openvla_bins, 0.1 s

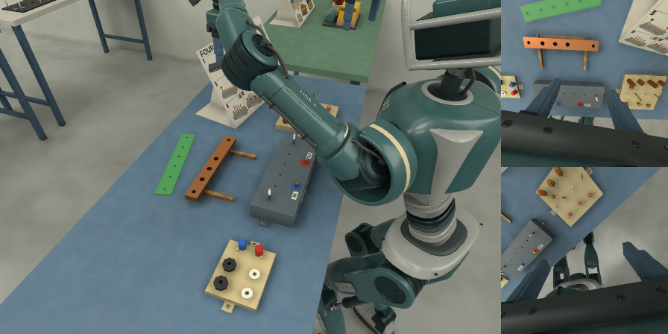R 321 -429 977, 0 74 68, 78 -43 46, 110. L -59 -303 894, 0 74 67, 51 -58 63, 70. Base. Camera 736, -1 -74 -68

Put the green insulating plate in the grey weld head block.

128 128 128 128 128 128 255 123 134 133 129 117 118 159 128 128 128
